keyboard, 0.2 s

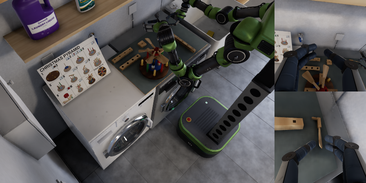R 282 1300 1455, -74 67 -4, -47 -47 75, 21, tips 0 -19 146, 12 19 147, -12 19 147. L 76 940 1037, -62 42 66, 73 0 68, 17, tips 0 18 145, 12 -17 147, -12 -16 147. Base. Camera 2198, 1 86 51, 100 -1 0

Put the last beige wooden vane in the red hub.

R> a6 f5 x9 thumb 0 4 0 index 0 -3 0 middle 0 -3 0
